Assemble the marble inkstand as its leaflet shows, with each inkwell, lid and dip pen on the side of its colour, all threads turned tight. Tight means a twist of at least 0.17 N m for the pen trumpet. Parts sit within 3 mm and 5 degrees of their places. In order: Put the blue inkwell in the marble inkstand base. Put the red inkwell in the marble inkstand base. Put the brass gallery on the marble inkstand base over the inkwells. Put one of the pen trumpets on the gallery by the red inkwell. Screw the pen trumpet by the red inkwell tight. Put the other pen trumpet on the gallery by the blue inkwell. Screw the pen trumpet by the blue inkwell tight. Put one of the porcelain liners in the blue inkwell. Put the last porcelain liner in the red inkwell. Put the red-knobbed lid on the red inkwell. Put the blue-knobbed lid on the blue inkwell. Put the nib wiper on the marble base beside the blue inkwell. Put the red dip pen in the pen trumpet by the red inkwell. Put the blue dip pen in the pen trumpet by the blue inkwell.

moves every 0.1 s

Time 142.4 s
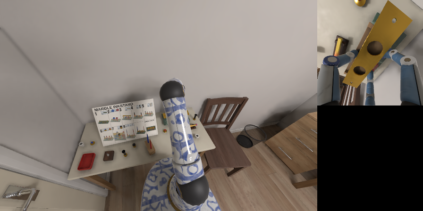C544 R537669393500600501481499598065t500460647i535521646m465520647e515562327

R493499464500496500500
R492500463499497500500
R492501463499496501500e496482480
R493502464500496501500
R493502464500496500500
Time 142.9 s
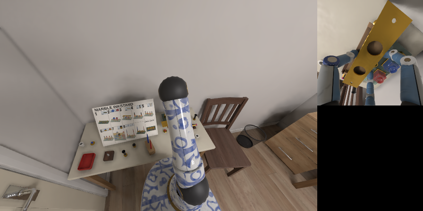C544 R533670373499600502474497597065t500460647i535521646m465520647e514551316

R493503464499497500500
R495504464499497501500
R496506464499497501500
R499509465
R499513467
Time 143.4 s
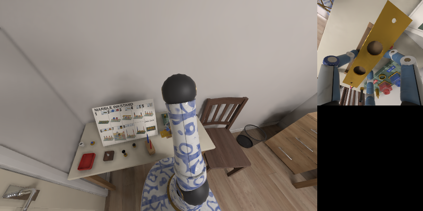C544 R530674354498600502469497595065t500460647i535521646m465520647e516545308

R501518474500500500500
R501521480
R501521488
R501520494
R501517498
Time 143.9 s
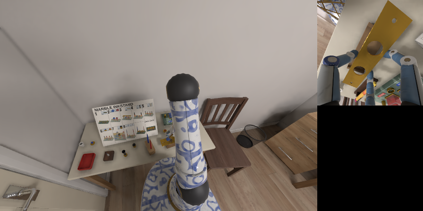C544 R531684345498600502469497595065t500460647i535521646m465520647e520547313

R500513500
R499509500
R500505499
R501502500
hold
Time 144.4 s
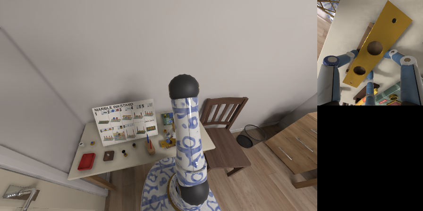C544 R531689345498600502469497595065t500460647i535521646m465520647e521550317

hold
hold
R500500500
R500502500
R500502500
R500502500
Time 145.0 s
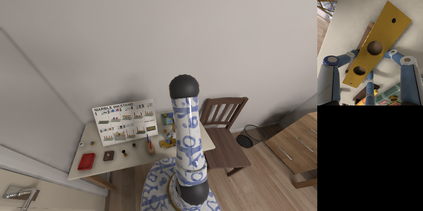C544 R531690345498600502469497595065t500460647i535521646m465520647e522551318

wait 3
R500501499t500502500i500499500m500499500
Rt500499500i500499500m500499500
Ri501500500m499500500
Rt500498500i502501500m498501500
R500501500t500497500i503501500m497501500
